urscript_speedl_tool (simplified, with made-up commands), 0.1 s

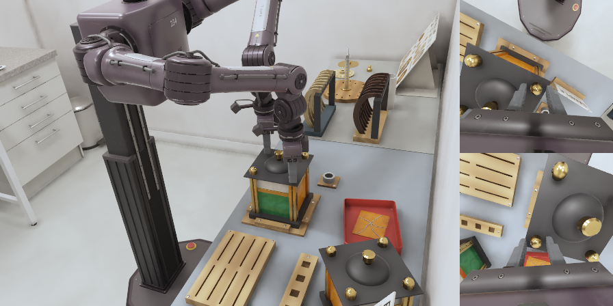R 101 688 966, 0 100 0, 6 0 100, 36. L 43 687 1126, 0 100 0, 7 0 100, 36. Base. Camera 882, -6 53 85, 99 11 0

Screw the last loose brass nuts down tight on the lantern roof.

right: speedl(in_tool([0.025, -0.044, -0.207, 0.00, 0.00, 0.00]), a=5)
right: rq_move(171)
left: speedl(in_tool([-0.009, 0.055, -0.205, 0.00, 0.00, 0.00]), a=5)
left: rq_move(171)
set_base([0.000, 0.000, 0.00])
